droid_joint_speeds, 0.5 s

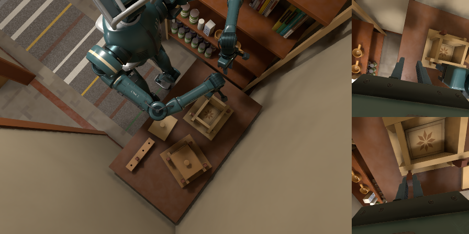R joints 84 4 -84 74 -98 94 69, 486 43 135, 1 0 -100, 0 -100 0, 13. L joints 96 49 -87 113 -101 84 -116, 488 183 217, 34 -4 -94, 0 -100 4, 32. Torso joints 405. Base. Camera 502 -287 1152, -8 10 -99, 78 62 0

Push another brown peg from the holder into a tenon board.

[-0.08, 0.00, -0.05, -0.01, -0.06, -0.08, -0.01, 1.00, 0.00, 0.00, 0.00, 0.00, 0.00, 0.00, 0.00, 0.71, 0.000, 0.000, 0.000, 0.000]
